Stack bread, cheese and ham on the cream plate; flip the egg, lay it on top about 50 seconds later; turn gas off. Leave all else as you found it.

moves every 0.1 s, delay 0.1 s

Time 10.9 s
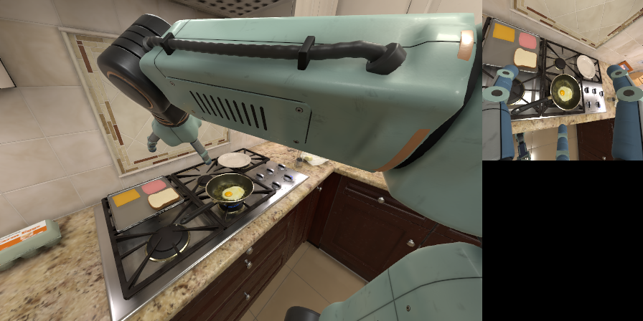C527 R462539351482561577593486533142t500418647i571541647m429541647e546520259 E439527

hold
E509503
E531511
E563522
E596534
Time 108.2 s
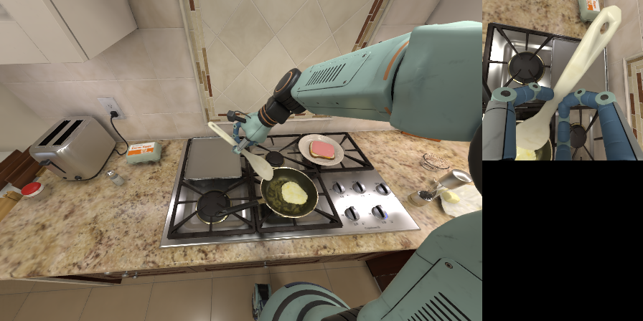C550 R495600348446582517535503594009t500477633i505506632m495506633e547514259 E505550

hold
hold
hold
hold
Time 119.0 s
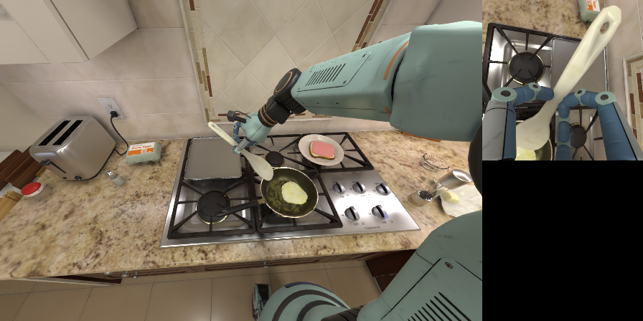C550 R495600348446582517535503594009t500477633i505506632m495506633e547514259 E505550

hold
hold
hold
hold
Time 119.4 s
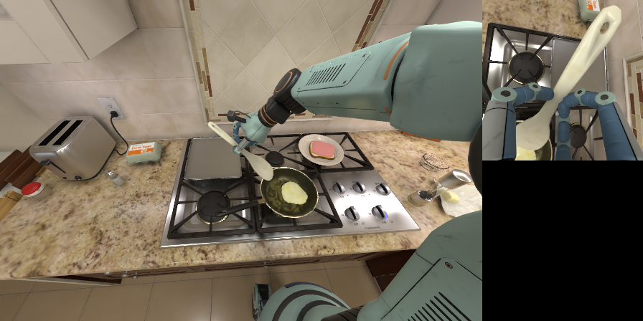C550 R495600348446582517535503594009t500477633i505506632m495506633e547514259 E505550

hold
hold
hold
hold
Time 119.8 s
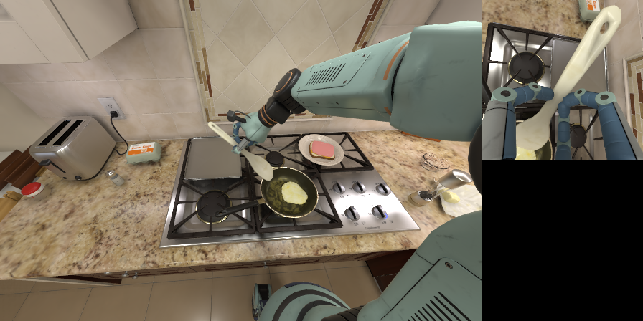C550 R495600348446582517535503594009t500477633i505506632m495506633e547514259 E505550

hold
hold
hold
hold
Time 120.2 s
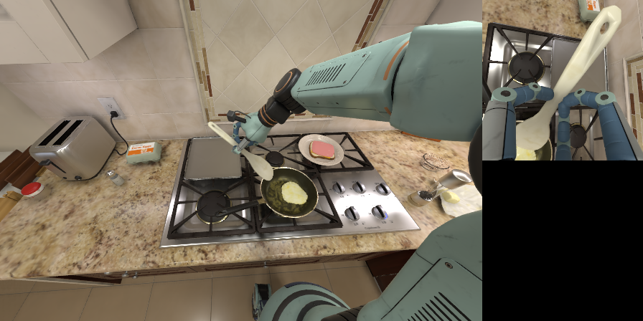C550 R495600348446582517535503594009t500477633i505506632m495506633e547514259 E505550

hold
hold
hold
hold
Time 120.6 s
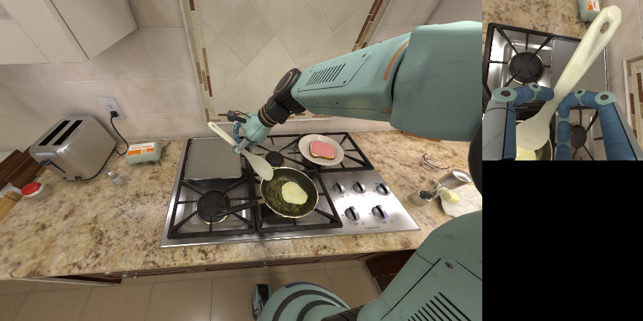C550 R495600348446582517535503594009t500477633i505506632m495506633e547514259 E505550

hold
hold
hold
hold
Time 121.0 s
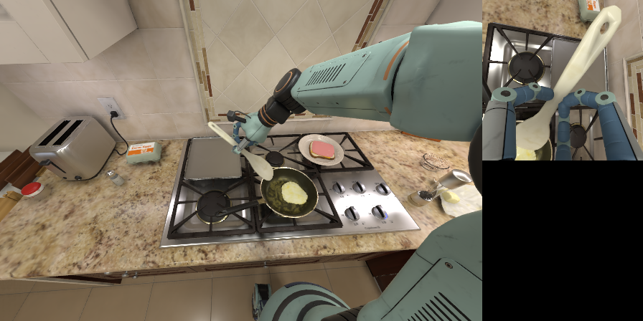C550 R495600348446582517535503594009t500477633i505506632m495506633e547514259 E505550

hold
hold
hold
hold
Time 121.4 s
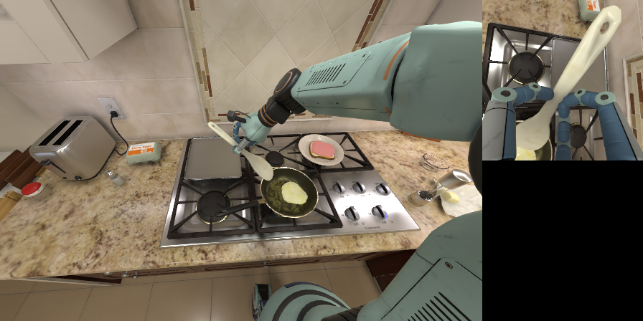C550 R495600348446582517535503594009t500477633i505506632m495506633e547514259 E505550

hold
hold
hold
hold
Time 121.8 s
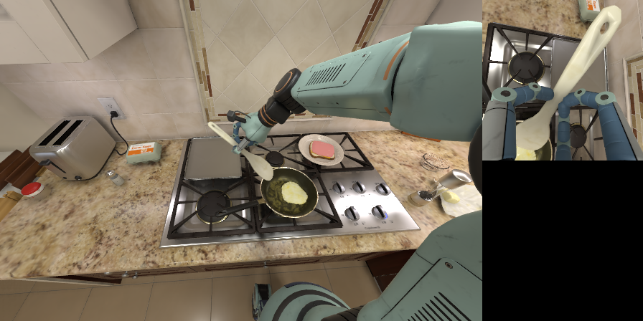C550 R495600348446582517535503594009t500477633i505506632m495506633e547514259 E505550

hold
hold
hold
hold
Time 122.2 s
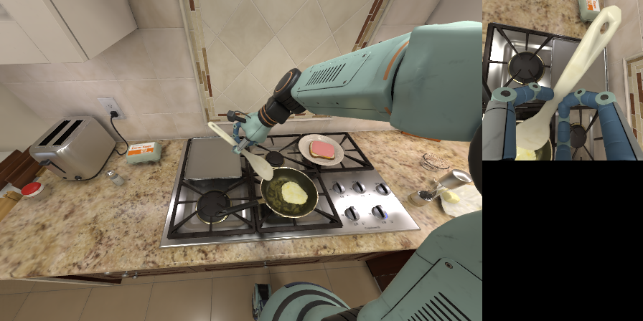C550 R495600348446582517535503594009t500477633i505506632m495506633e547514259 E505550

hold
hold
hold
hold
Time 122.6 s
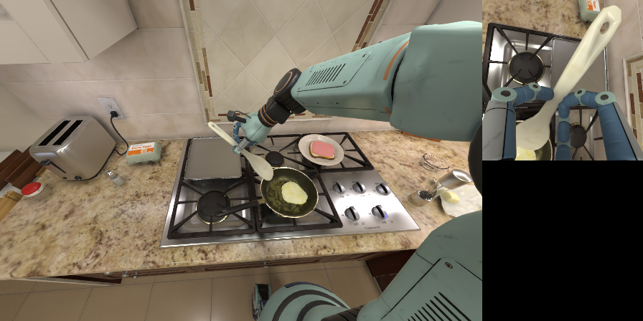C550 R495600348446582517535503594009t500477633i505506632m495506633e547514259 E505550

hold
hold
hold
hold
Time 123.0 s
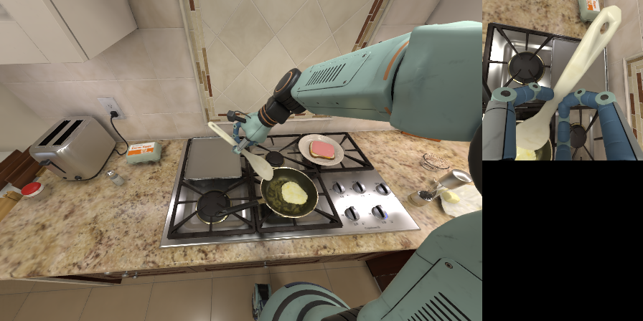C550 R495600348446582517535503594009t500477633i505506632m495506633e547514259 E505550

hold
hold
hold
hold
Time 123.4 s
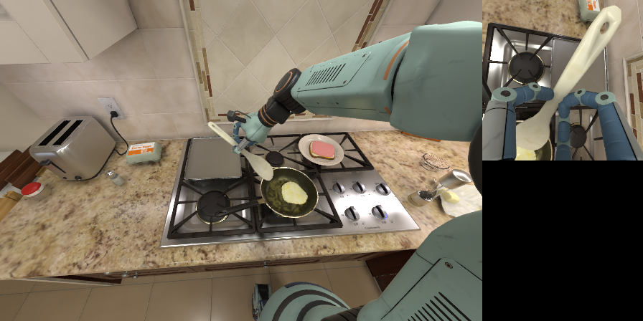C550 R495600348446582517535503594009t500477633i505506632m495506633e547514259 E505550

hold
hold
R503499499500496500500
R508499497500491501500
